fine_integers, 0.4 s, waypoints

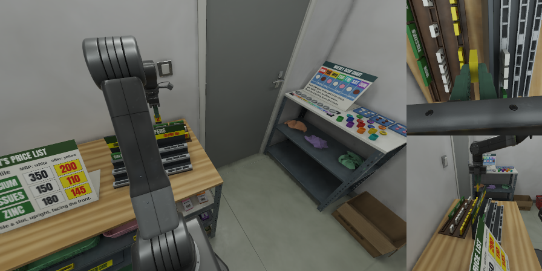R 643 -101 263, 1 0 -100, -99 12 -1, 11. Base. Camera -90 -35 733, 68 -31 -66, -41 -91 0
64307,-10097,26318,-20770,23484,-31,1072,0,0,0

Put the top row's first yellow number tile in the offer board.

57352,-10674,24095,-20744,23659,46,0,-5,3,-2
